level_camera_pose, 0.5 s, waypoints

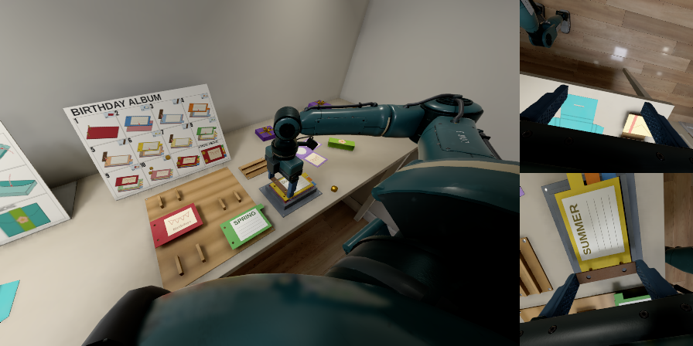R 65 405 368, 1 100 0, 55 -1 -84, 85. L -553 235 -277, 0 100 0, -84 0 -54, 110. Base. Head -33 44. Camera 471, 0 70 72, 100 0 0
R516601342501600500555499416085 L362559181500600500416500446110 B500500500 E500500

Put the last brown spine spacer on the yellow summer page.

R516603342501600499554499416083
